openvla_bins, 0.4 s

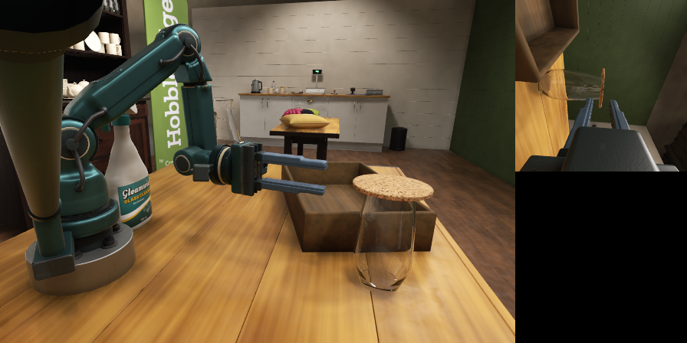R 89 9 457, 90 12 -41, 1 -96 -27, 27. Camera 282, 1 -96 -27

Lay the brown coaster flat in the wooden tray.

157 131 116 128 128 128 86
